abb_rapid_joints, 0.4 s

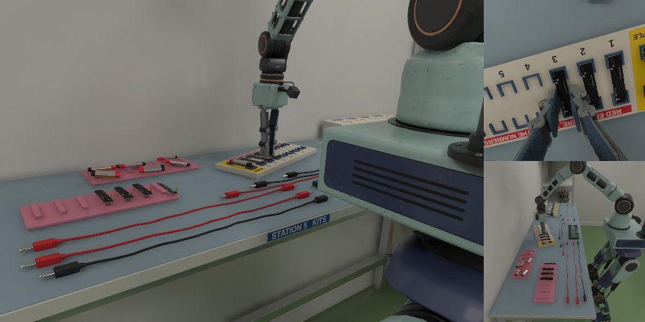R joints 20 52 5 84 -5 44 -32, 575 -169 38, 0 0 -100, -32 95 0, 16. Torso joints 398. Base. Camera -188 500 284, 77 -58 -27, -60 -80 4
MoveAbsJ [20.3,52.1,4.6,84.5,-5.0,43.6,-32.4], vmax, fine, tool0;
g_MoveTo 16.3;
Set_torso [398.5];
Set_base [0.0,0.0,0.0];

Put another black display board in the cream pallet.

MoveAbsJ [20.3,52.2,4.6,84.5,-5.0,43.5,-32.4], vmax, fine, tool0;
g_MoveTo 31.3;
Set_base [-0.1,0.0,0.0];
